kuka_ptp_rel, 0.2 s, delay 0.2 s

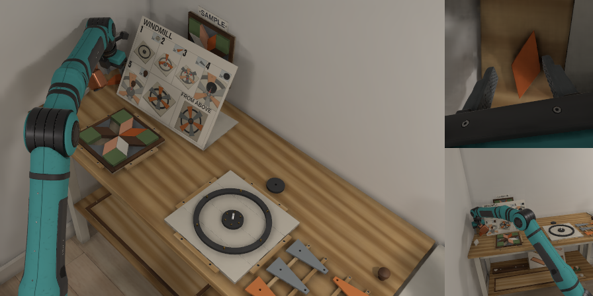R joints -52 35 64 -6 67 -155, 687 758 31, 22 12 -97, 47 -88 0, 62. Camera 74 -638 1176, 45 54 -71, 81 -59 7

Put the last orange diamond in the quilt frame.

; hold
